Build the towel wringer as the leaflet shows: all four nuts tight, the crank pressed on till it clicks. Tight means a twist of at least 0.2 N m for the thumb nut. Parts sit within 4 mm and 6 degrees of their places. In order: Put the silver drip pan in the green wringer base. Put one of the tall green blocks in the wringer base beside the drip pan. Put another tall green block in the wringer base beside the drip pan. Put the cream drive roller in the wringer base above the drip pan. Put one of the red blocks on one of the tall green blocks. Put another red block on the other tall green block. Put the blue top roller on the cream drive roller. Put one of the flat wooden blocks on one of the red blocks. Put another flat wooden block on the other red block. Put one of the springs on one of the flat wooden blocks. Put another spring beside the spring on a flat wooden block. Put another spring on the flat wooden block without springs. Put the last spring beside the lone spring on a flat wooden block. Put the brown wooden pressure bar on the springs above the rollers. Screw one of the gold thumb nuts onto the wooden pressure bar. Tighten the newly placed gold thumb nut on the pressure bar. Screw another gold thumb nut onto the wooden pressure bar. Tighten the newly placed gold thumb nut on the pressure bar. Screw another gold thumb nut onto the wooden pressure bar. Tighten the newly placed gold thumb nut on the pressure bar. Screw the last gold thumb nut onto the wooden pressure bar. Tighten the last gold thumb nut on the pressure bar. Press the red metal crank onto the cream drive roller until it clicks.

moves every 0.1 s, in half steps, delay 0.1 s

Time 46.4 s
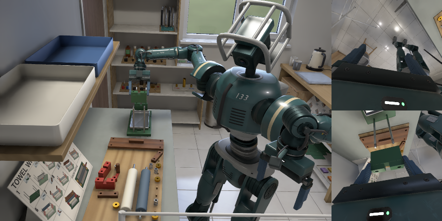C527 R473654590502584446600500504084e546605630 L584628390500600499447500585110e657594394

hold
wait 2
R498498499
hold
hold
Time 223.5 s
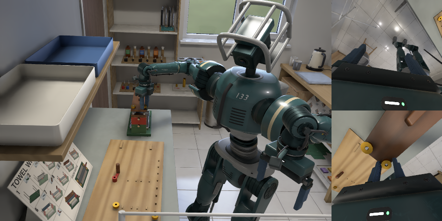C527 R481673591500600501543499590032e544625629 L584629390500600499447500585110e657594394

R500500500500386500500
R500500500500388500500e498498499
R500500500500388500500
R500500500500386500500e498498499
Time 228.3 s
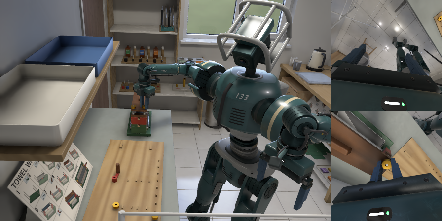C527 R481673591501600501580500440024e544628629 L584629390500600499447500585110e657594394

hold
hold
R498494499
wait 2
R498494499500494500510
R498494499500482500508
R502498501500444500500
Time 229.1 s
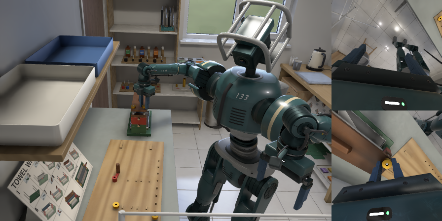C527 R480672590500600501582500443033e544628629 L584628390500600499447500585110e657594394

R502502501500408500500e504496502
R502500501500390500500
R501500498500388500500e500498500
R501500498500388500500
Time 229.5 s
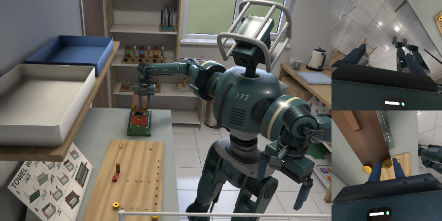C527 R480672591500600501600500505032e544627629 L584629390500600499447500585110e657594394

R500500500500388500500e500498500
R500500500500386500500
R500500500500386500500e501494503
R500500500500388500500
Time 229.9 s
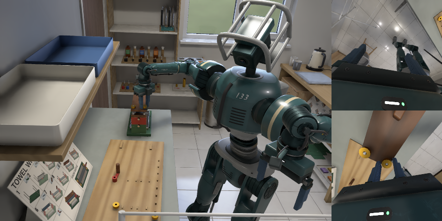C527 R480672590500600500564499577032e544626629 L584629390500600499447500585110e657594394

R500500500500388500500e500498500
R500500500500386500500
R500500500500386500500e500498500
R500500500500388500500
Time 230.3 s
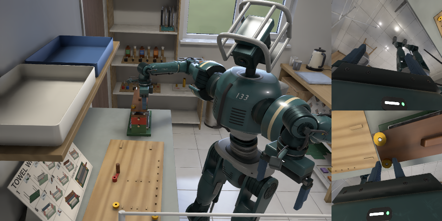C527 R480672590501600500487500599032e544624630 L584628390500600499447500585110e657594394

R500500500500388500500e500498500
R500500500500386500500
R500500500500386500500e500498500
R500500500500388500500
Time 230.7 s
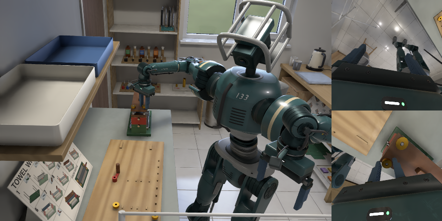C527 R480672590501600501418500557032e544623630 L584628390500600499447500585110e657594394

R500500500500388500500e498500499
R500500500500388500500
R500500500500386500500e500498500
R500500500500386500500
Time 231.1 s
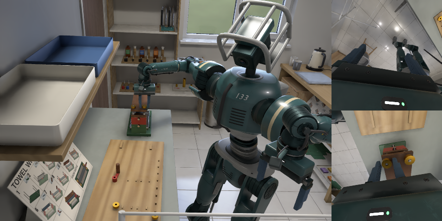C527 R480672590500600501402501479032e544623630 L584629390500600499447500585110e657594394

R500500500500388500500e500498500
R500500500500388500500
R500500500500386500500e500498500
R500500500500386500500
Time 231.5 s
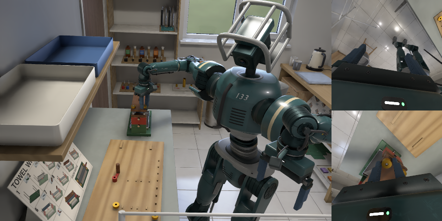C527 R480672590500600500449500414032e544622630 L584629390500600499447500585110e657594394

R500500500500394500468e498498499
R500500500501426498500
R499500502500470500500
R500500500500534500500
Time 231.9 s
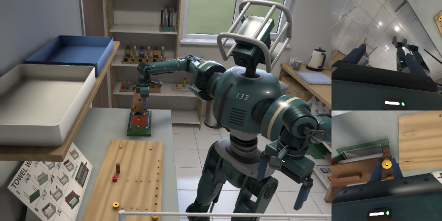C527 R481672590501600500511500401025e544621630 L584628390500600499447500585110e657594394

R500500500502586501500e500506500
R500500500500610500500
R500500500500614500500e502504501
R500500500500614500500e502504501
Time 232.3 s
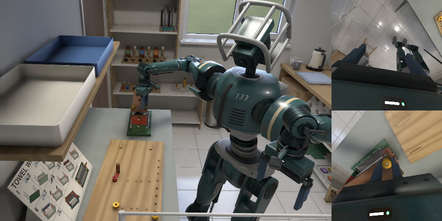C527 R480672590501600501452501412024e544622630 L584628390500600499447500585110e657594394

R500500500500614500500
R500500500500614500500e500504500
R500500500500614500500e499512497
R500500500500616500500
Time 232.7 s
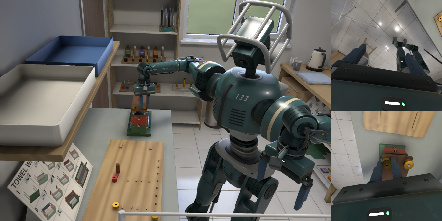C527 R480672590501600501403501476024e544622630 L584628390500600499447500585110e657594394

R500500500500616500500e504500502
R500500500500614500500e502504501
R500500500500614500500
R500500500500614500500e500504500
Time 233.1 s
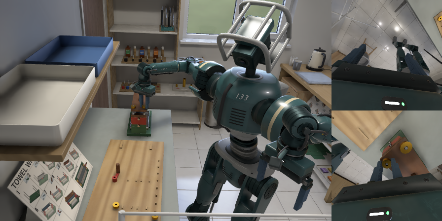C527 R480672590501600500417500556024e544623630 L584629390500600499447500585110e657594394

R500500500500614500500e499512497
R500500500500614500500
R500500500500616500500e500502500
R500500500500616500500
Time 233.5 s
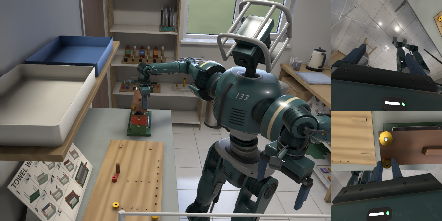C527 R480673590501600500486500599024e544624630 L584628390500600499447500585110e657594394

R500500500500614500500e499510497
R500498500500614500500
R500498500500614500500e502504501
R500498500500614500500e500504500
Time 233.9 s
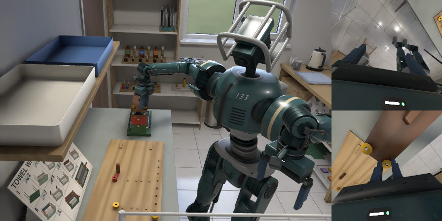C527 R480673590500600500564499576024e544625629 L584628390500600499447500585110e657594394

R500498500500616500500e497512497
R500498500500616500500
R500498500500614500500e500502500
R500498500500614500500e500504500
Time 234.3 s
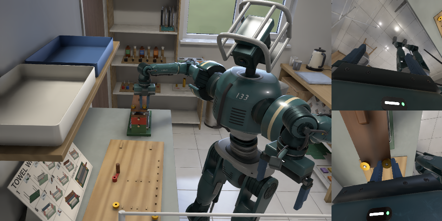C527 R480673590500600500600500503024e544627629 L584628390500600499447500585110e657594394

R500498500500606500500
R500498500500568500500e500504500
R500498500500526500500
hold
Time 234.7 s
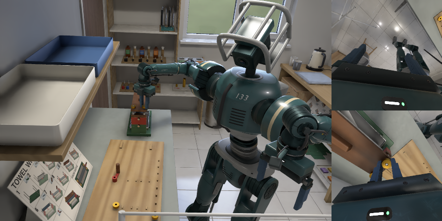C527 R480673590500600501584500445024e544627629 L584629390500600499447500585110e657594394

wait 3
R500500500
hold
hold
R500500500500494500510
R500502500500480500508
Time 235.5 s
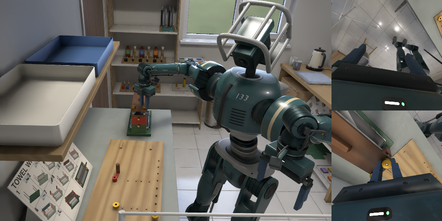C527 R480673590500600501584500445024e544628629 L584629390500600499447500585110e657594394

R500502500500444500500e502498501
R500500500500410500500
R500500500500392500500e500498500
R500500500500386500500
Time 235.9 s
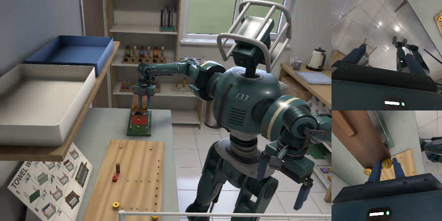C527 R480673590500600500599500489032e544627629 L584628390500600499447500585110e657594394

R500500500500386500500e500498500
R500500500500388500500
R500500500500388500500e500498500
R500500500502386501500
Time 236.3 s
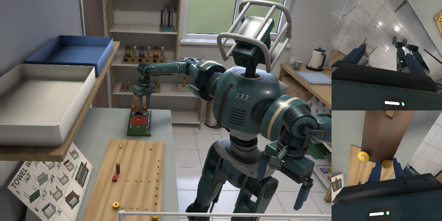C527 R480673590501600500575499566032e544626629 L584629390500600499447500585110e657594394

R500500500502386501500e500498500
R500500500500386500500
R500500500500388500500e500498500
R500500500500388500500
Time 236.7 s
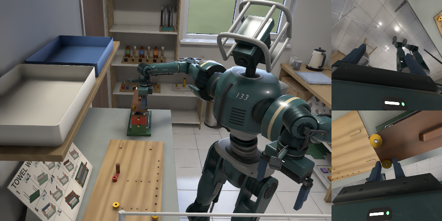C527 R480673590500600501502499600032e544625629 L584629390500600499447500585110e657594394

R500500500500386500500e498498499
R500500500500386500500
R500500500500388500500e500498500
R502500501500388500500
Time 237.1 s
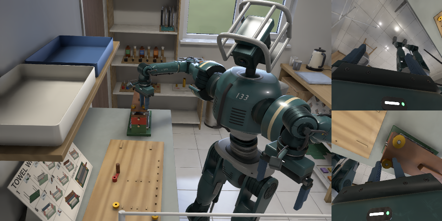C527 R480673590500600501427500569032e544624630 L584628390500600499447500585110e657594394

R500500500500388500500e498498499
R500500500500386500500
R500500500500386500500e498498499
R500500500500388500500
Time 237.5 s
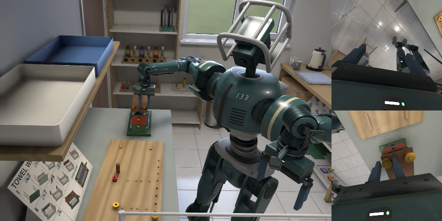C527 R480673590500600500400500493032e544623630 L584629390500600499447500585110e657594394

R500500500500388500500e498498499
R500500500500388500500
R500500500500386500500e498498499
R500500500501386498500
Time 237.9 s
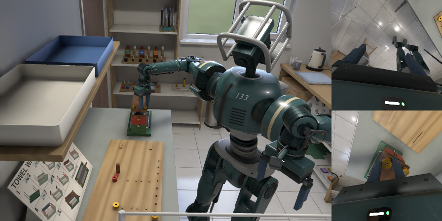C527 R480673590500600500437500422032e544622630 L584628390500600499447500585110e657594394

R500500500502386501500e498498499
R500500500500394500468
R500500500500426500500
hold
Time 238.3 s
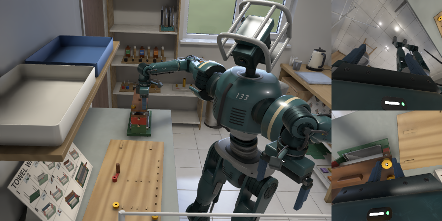C527 R481673590501600500510500401026e544621630 L584628390500600499447500585110e657594394

R500500500500534500500e500504500
R500500500500586500500
R500500500500610500500e502504501
R500500500500614500500e502506501
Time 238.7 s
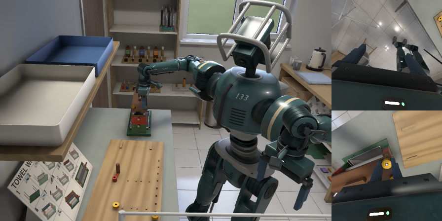C527 R480673590500600501478501403024e544621630 L584629390500600499447500585110e657594394

R500500500500616500500
R500500500500616500500e502504501
R500500500500614500500e499512497
R500500500500614500500
